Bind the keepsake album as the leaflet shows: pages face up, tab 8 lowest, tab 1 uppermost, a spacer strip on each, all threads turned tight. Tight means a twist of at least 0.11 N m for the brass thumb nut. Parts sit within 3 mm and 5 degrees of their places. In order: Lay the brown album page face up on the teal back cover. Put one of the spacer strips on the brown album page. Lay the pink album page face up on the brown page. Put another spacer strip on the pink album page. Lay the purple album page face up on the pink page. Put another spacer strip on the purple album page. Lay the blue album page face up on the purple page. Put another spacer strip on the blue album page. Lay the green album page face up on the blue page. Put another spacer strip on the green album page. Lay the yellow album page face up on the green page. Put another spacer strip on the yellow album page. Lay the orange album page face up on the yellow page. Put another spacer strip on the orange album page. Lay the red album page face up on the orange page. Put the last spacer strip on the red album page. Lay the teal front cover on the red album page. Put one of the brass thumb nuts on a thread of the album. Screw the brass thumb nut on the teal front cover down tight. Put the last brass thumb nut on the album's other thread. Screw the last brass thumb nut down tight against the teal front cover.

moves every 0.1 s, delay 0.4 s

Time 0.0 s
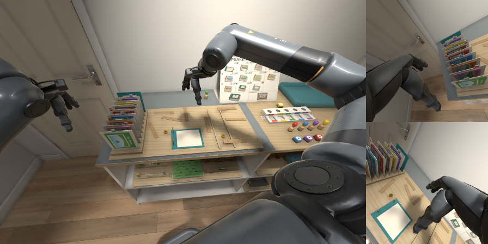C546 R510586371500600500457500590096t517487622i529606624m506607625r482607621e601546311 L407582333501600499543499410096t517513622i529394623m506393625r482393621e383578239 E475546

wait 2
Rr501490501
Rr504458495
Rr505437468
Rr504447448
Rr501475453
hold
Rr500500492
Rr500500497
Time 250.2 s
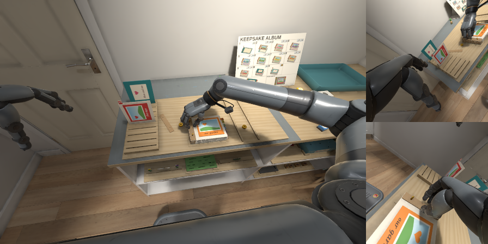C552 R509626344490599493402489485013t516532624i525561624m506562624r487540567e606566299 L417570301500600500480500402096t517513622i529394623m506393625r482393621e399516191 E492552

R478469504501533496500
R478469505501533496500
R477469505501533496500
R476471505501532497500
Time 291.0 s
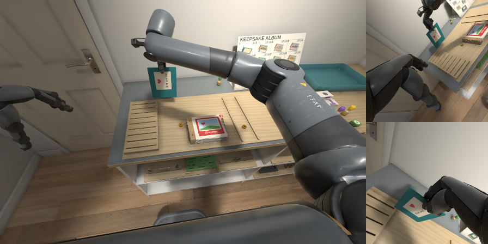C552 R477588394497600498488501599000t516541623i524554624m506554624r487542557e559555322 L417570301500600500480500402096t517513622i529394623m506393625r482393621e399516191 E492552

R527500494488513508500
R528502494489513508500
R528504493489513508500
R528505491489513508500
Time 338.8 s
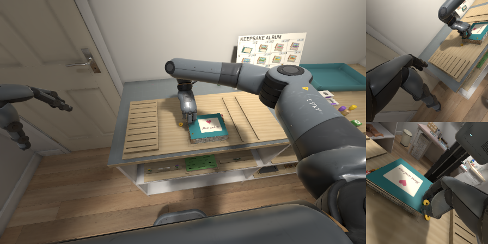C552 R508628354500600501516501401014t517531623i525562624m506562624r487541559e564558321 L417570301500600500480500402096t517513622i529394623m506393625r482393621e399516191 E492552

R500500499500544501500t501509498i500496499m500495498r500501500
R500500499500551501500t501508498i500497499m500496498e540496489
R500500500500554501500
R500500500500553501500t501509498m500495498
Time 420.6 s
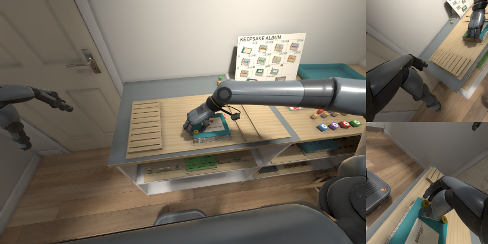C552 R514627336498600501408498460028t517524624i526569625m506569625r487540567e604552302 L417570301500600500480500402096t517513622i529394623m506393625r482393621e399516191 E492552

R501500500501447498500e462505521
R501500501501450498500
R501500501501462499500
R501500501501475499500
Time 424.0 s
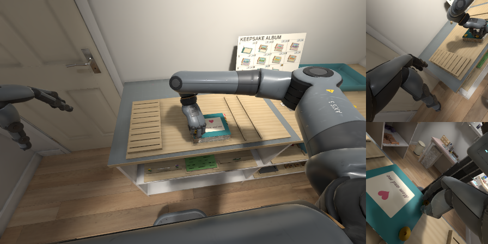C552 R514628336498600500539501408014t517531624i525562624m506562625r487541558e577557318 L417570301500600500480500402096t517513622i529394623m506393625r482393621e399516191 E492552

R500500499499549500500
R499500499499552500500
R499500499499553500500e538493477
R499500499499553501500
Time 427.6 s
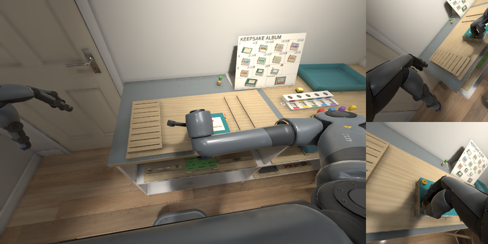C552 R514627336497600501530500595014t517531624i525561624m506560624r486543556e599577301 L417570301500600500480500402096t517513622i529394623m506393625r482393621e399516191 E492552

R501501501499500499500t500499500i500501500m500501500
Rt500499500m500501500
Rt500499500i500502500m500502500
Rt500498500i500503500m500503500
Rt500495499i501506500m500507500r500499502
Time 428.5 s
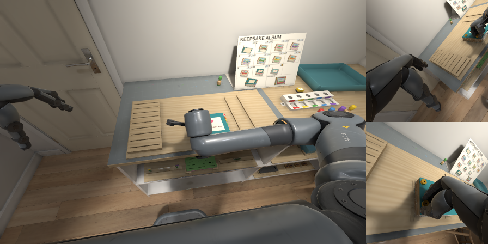C552 R514628336497600500531501595019t517527624i525563624m506563625r486543556e599577302 L417570301500600500480500402096t517513622i529394623m506393625r482393621e399516191 E492552

R500498500500498500500r500500504
R500497500500494500500
R500498500500487500500
R500500500500479500500
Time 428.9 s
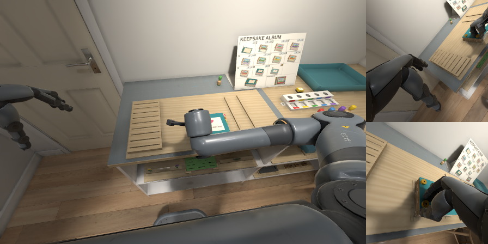C552 R514628336498600500531501595028t517523623i525568624m506569625r487540562e599577302 L417570301500600500480500402096t517513622i529394623m506393625r482393621e399516191 E492552

R501500500500466500500e526475483
R501500499500455501500
R501500499500449501500
R500500499501448501500e522463479
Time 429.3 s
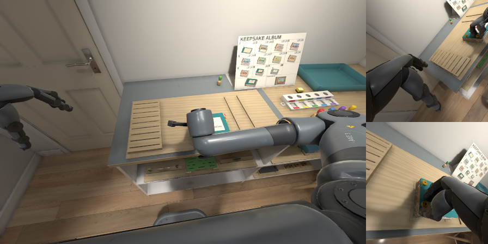C552 R514627336498600500517500599028t517524623i526569624m506569625r487540566e603573299 L417570301500600500480500402096t517513622i529394623m506393625r482393621e399516191 E492552

R500499500501450502500
R500498500500454502500
R500498501500460501500
R500498501500465501500e492473510
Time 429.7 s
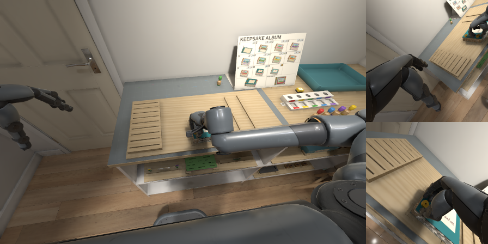C552 R514627336499600500460500592028t517524623i526569624m506569625r487540566e612563292 L417570301500600500480500402096t517513622i529394623m506393625r482393621e399516191 E492552

R501499501500467501500
R500499501500469501500
R499499499500469500500
R499499499500467500500
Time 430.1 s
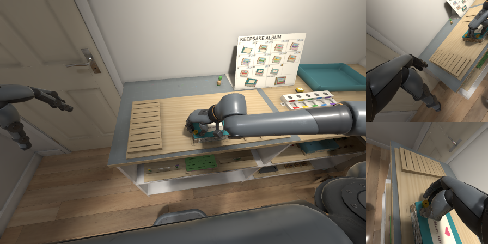C552 R514627335499600501411499546028t517524623i526569624m506569625r487540566e615550290 L417570301500600500480500402096t517513622i529394623m506393625r482393621e399516191 E492552

R500499499499463500500
R500499499499458500500
R499499499500452500500e473515527
R499499500500447500500
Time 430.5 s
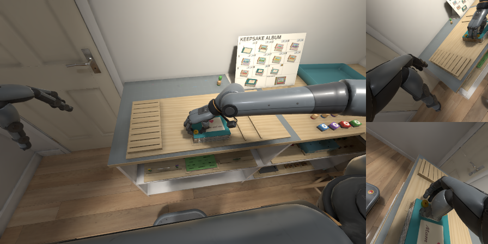C552 R514627336498600501400498500028t517525623i526569624m506569625r487540566e610544295 L417570301500600500480500402096t517513622i529394623m506393625r482393621e399516191 E492552

R500499501500445500500e461511529
R500499500501445499500
R500499500501446499500
R500499500501447499500e461498519
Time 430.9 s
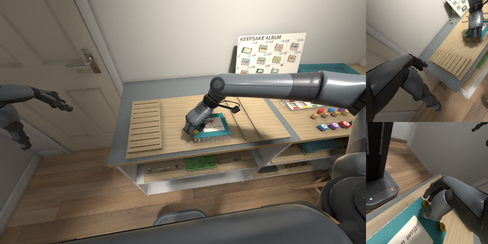C552 R514627335497600501424499434028t517525623i526569624m506569625r487540566e598552307 L417570301500600500480500402096t517513622i529394623m506393625r482393621e399516191 E492552

R501500501501458499500
R501499501501472498500
R501501500500482498500
R500503500500487499500
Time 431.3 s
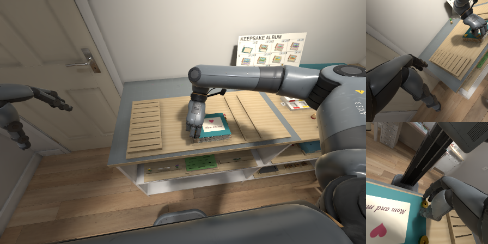C552 R514627335496600500486500401028t517525623i526569624m506569625r487540566e587554314 L417570301500600500480500402096t517513622i529394623m506393625r482393621e399516191 E492552

R500503500501492500500
hold
hold
Rt500503500i500497500m500496500
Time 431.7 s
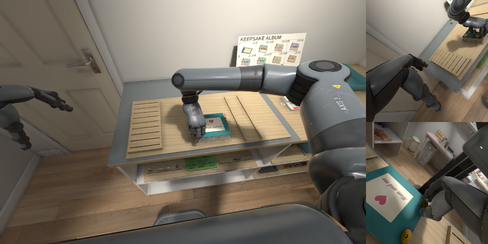C552 R515627336497600500533501406028t517525623i526569624m506569625r487540566e578554318 L417570301500600500480500402096t517513622i529394623m506393625r482393621e399516191 E492552

Rt500504500i500496500m500495500
Rt500504500i500496500m500495500
Rt500504500i500496500m500495500
Rt500503500i500496500m500495500
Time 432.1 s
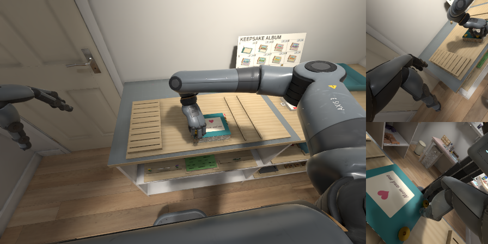C552 R514628336497600500540501408028t517525623i526569624m506569625r487540566e577554319 L417570301500600500480500402096t517513622i529394623m506393625r482393621e399516191 E492552

R500500500t500503500i500496500m500495500
Rt500498500i500496500m500500499
Rt500502500i500499500m500498499
Rt500507498i500498499m500496498r500500499
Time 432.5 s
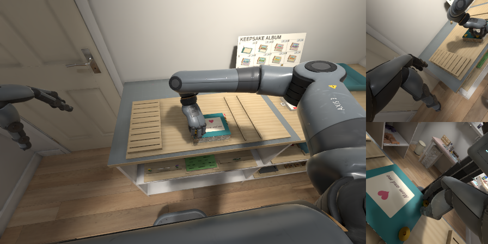C552 R514628336497600501539501408018t517529623i525564624m506563625r487540566e577554319 L417570301500600500480500402096t517513622i529394623m506393625r482393621e399516191 E492552

Rt501510498i500498499r500500497
Rt500507498
Rt500507498i500497499m500495498r500500497
Rr500500497
hold
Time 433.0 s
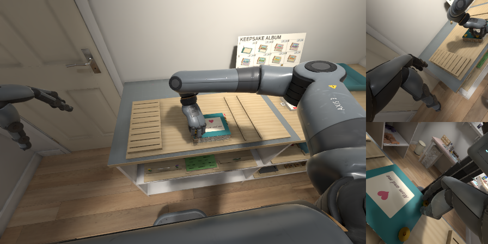C552 R514628336497600501539501408016t517529624i525562625m506561625r487540566e577554319 L417570301500600500480500402096t517513622i529394623m506393625r482393621e399516191 E492552

Rr500500497
hold
Rr500500497
hold
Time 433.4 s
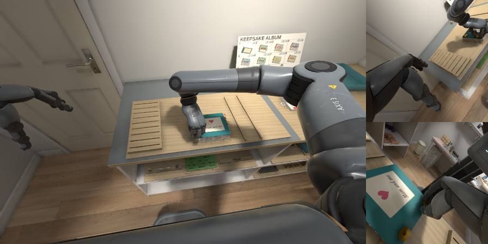C552 R514628336498600501539501408015t517530623i525562624m506561625r487540562e577554319 L417570301500600500480500402096t517513622i529394623m506393625r482393621e399516191 E492552

R500500500500503500500
R500500500499514500500m500496499r500501499e506498498
R500500499499527500500
R500500499499540500500
R500500499499549500500r500502499e529498487
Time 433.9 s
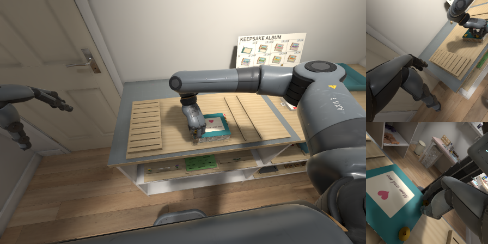C552 R514628336498600501539501408015t517530623i525562624m506561624r487540558e577554319 L417570301500600500480500402096t517513622i529394623m506393625r482393621e399516191 E492552

R499500499499553500500
R499500499499554500500t502508498i500496499m500495498e537492479
R499500499499554500500t502509498
R499500499499552500500t502510498i500495499e533485474
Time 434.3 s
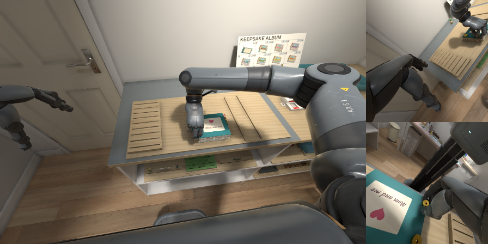C552 R514628336498600500493500400014t516530623i525562624m506561625r487541557e583554316 L417570301500600500480500402096t517513622i529394623m506393625r482393621e399516191 E492552

R500500500500545501500
R500500500500538500500i500496499
R500501500500532500500
R499501500500528500500
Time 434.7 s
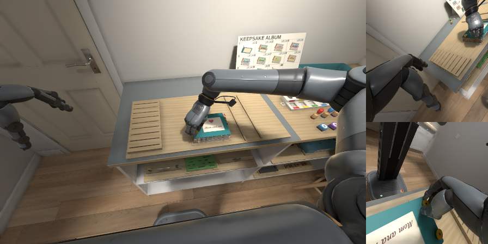C552 R514628335499600500423499436014t517530623i525561624m506560624r486543557e598550308 L417570301500600500480500402096t517513622i529394623m506393625r482393621e399516191 E492552

R499501501500525500500
R500501501500523501500
R500501501500522501500
R500501501500523500500
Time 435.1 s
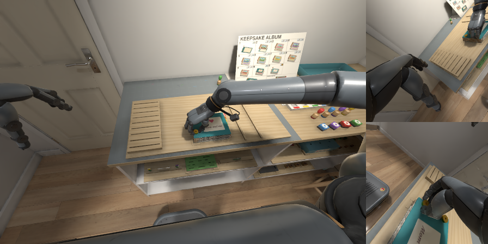C552 R514627336499600500400499490014t517530623i525561624m506560624r486543557e608543298 L417569302500600500480500402096t517513622i529394623m506393625r482393621e399516191 E492552

R500501501499524499500
R500502501500526500500
R500502501500529500500
R500502501500532500500
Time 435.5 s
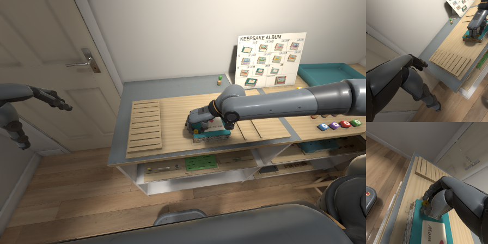C552 R514627336498600500402498520014t517530623i525561624m506560624r486543557e611542295 L417569302500600500480500402096t517513622i529394623m506393625r482393621e399516191 E492552

R500502501500534500500
R500501502500536499500
R500502502500539499500
R500502502500543499500e483525519
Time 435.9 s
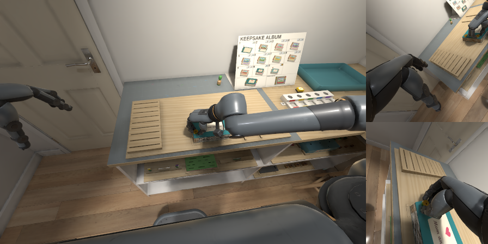C552 R514627335498600500418498557014t517530623i525561624m506560624r486543557e614547291 L417569301500600500480500402096t517513622i529394623m506393625r482393621e399516191 E492552

R500502502500548499500
R500501502500548499500
R501501501500541499500e470525523
R501501501499530498500
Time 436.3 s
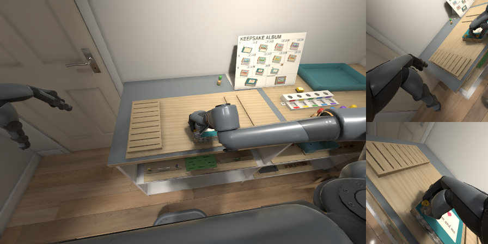C552 R514627336497600500460499592014t517530623i525561624m506560624r486543557e613557293 L417569302500600500480500402096t517513622i529394623m506393625r482393621e399516192 E492552

R500501501499515498500
hold
R501501501500501499500t503511497
hold
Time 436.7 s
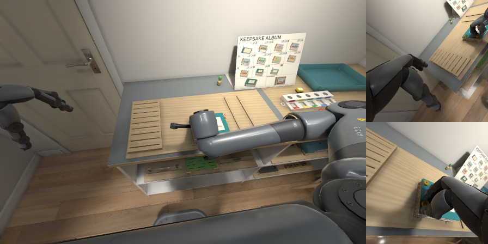C552 R514628336496600501522500597014t516530624i525561624m506560624r486543557e602568302 L417570301500600500480500402096t517513622i529394623m506393625r482393621e399516191 E492552

hold
hold
R500501501e499515495
Re500528489
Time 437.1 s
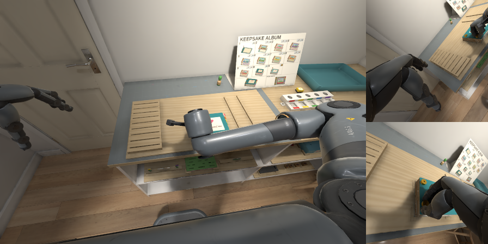C552 R513628336497600500530500595014t517530624i525561624m506560624r486543557e598571304 L417570301500600500480500402096t517513622i529394623m506393625r482393621e399516192 E492552

Re499532486
Re497533485
Re496532485
R500502500e495525487
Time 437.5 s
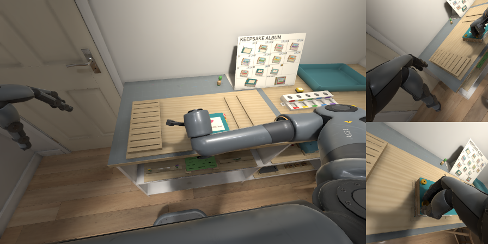C552 R514628336497600500531500595014t517530623i525561624m506560624r486543557e598573304 L417570301500600500480500402096t517513622i529394623m506393625r482393621e399516191 E492552

Re497513493
hold
hold
hold
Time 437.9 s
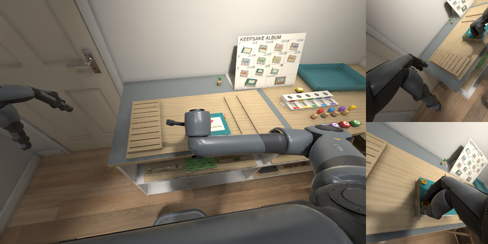C552 R514628336497600501531500595014t517530623i525561624m506560624r486543557e597589296 L417570302500600500480500402096t517513622i529394623m506393625r482393621e399516191 E492552

Rt501505499i500498500m500498500
Rt500501500i500500501m500499500
Rt500499500i500501500m500501500
Rt500498500i500502500m500502500
Rt500498500i500502500m500503500
Rt500498500i500503500m500503500
R500500500t500496500i501506500m500509500r500499504
Rt500497500i501507500m500509500r500499505
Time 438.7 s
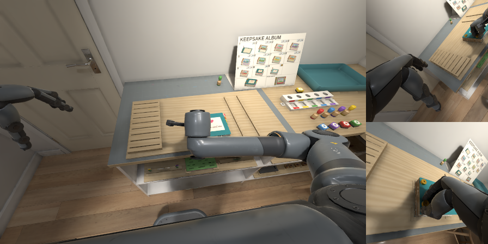C552 R514628336498600501531500595017t516528624i525562625m506561625r486543557e597590296 L417570301500600500480500402096t517513622i529394623m506393625r482393621e399516191 E492552

Rm500509500r500499505
Ri500502500r500499505
R500499500500498500500r500499505
R500497500500496500500i500499500m500501500r500499504
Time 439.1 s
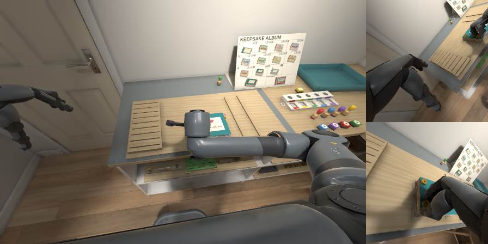C552 R514628336498600500531500595024t516525624i525566625m506566624r487542558e597590296 L417570301500600500480500402096t517513622i529394623m506393625r482393621e399516191 E492552

R500496500500492500500m500498500
R500498500500485500500m500496500
R501500500500474500500
R501500500500462501500
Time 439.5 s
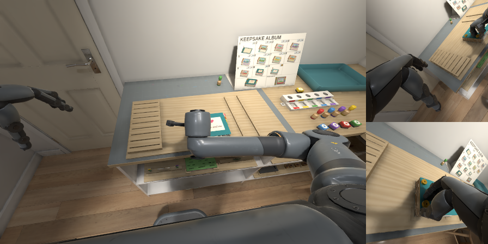C552 R514628336498600500529500596030t516524624i526570625m506573624r487541565e597590295 L417570301500600500480500402096t517513622i529394623m506393625r482393621e399516191 E492552

R501500499500453501500e534461481
R501500498500449501500
R500499499500450501500
R500499500500453501500
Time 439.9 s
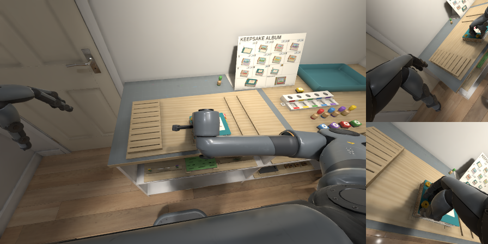C552 R514627336498600500491500600028t516524624i526569625m506569624r487540566e607582291 L417570301500600500480500402096t517513622i529394623m506393625r482393621e399516191 E492552

R500499501500456502500
R501499501500459502500
R501499501500461501500
R500499501500463501500
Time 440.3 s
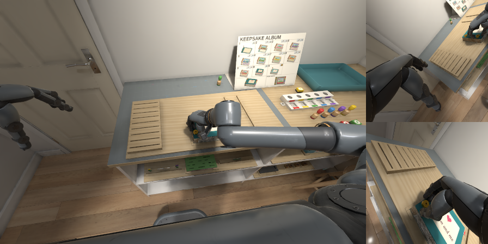C552 R514627335499600500432500573028t516524624i526569625m506569624r487540566e615568287 L417570301500600500480500402096t517513622i529394623m506393625r482393621e399516191 E492552

R499499500500464501500
R500498499500464501500e486501518
R499498499500460500500
R499499499500455500500
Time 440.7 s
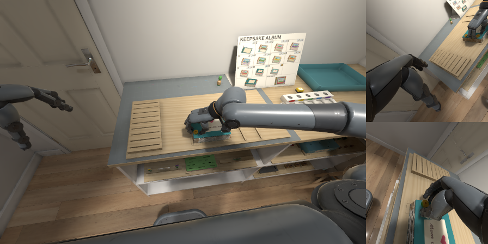C552 R514627336499600501402499522028t516524624i526569625m506569624r487540566e615557289 L417570301500600500480500402096t517513622i529394623m506393625r482393621e399516191 E492552

R499499499499451500500
R500499500499449500500e465512530
R500499500500447500500
R500499500500447500500
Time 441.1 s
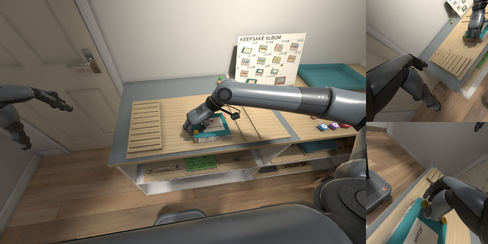C552 R514627336498600502409499458028t516524624i526569625m506569624r487540566e607559299 L417570301500600500480500402096t517513622i529394623m506393625r482393621e399516191 E492552

R500499500500448499500e462502523
R500499500501449499500
R500499500501456499500e472496514
R499499500500469499500e480491510
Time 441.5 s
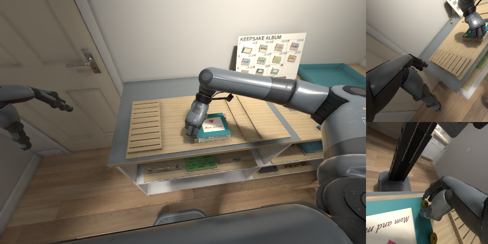C552 R514627336497600500464499407028t516524624i526569625m506569624r487540566e592564310 L417570301500600500480500402096t517513622i529394623m506393625r482393621e399516191 E492552

R500500500500481499500e487488507
R500503500501487499500
R500504500501491499500e493495503
R500503499500495500500e496495502
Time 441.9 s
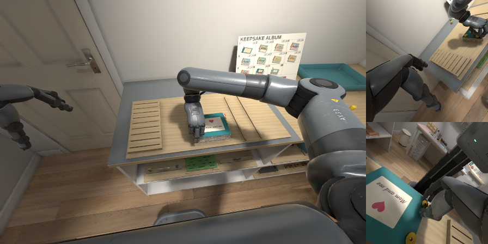C552 R514627336497600500526501403028t516524624i526569625m506569624r487540566e581562316 L417570301500600500480500402096t517513622i529394623m506393625r482393621e399516191 E492552

hold
hold
hold
Rt501505500i500495500m500496500
